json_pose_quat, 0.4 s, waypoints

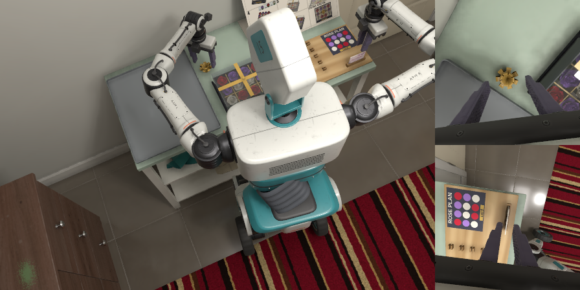R 413 -447 127, 0 0 -100, -99 -15 0, 22. L 579 170 66, 0 -1 -100, -59 -81 0, 75. Base. Camera -426 208 1461, 40 0 -92, -24 -96 -11
{"right": {"position": [0.413, -0.447, 0.127], "rotation": [0.002, -0.759, 0.652, 0.001], "gripper": 0.022}, "left": {"position": [0.579, 0.170, 0.066], "rotation": [0.003, 0.951, -0.310, 0.001], "gripper": 0.075}, "base": [0.000, 0.000, 0.000]}

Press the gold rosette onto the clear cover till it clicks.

{"right": {"position": [0.413, -0.446, 0.127]}, "left": {"position": [0.581, 0.170, 0.054], "rotation": [-0.001, 0.950, -0.313, 0.000]}}
